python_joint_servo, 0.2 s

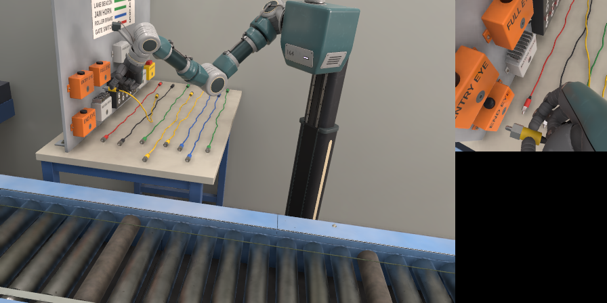R joints 46 5 -9 80 -19 -113 138, 674 -242 1061, 66 -2 -76, -53 -73 -44, 3, tips 19 34 107, 18 58 109, 6 46 62, -10 44 55, -22 42 50. Torso joints 804. Base. Camera 1139 989 1486, -56 -71 -43, -81 58 9
arm.servo_j([0.804, 0.089, -0.159, 1.392, -0.338, -1.964, 2.401])
arm.gripper.move(0.003)
arm.move_thumb(0.019, 0.034, 0.107)
arm.move_index(0.018, 0.058, 0.109)
arm.move_middle(0.006, 0.046, 0.062)
arm.move_ring(-0.010, 0.044, 0.055)
arm.move_little(-0.022, 0.042, 0.050)
torso.move(0.804)
base.move(0.000, 0.000, 0.000)

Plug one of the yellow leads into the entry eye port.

arm.servo_j([0.876, 0.072, -0.103, 1.232, -0.343, -1.941, 2.474])
arm.gripper.move(0.000)
arm.move_thumb(0.020, 0.050, 0.097)
arm.move_index(0.022, 0.040, 0.096)
arm.move_middle(0.006, 0.045, 0.062)
arm.move_ring(-0.011, 0.044, 0.055)
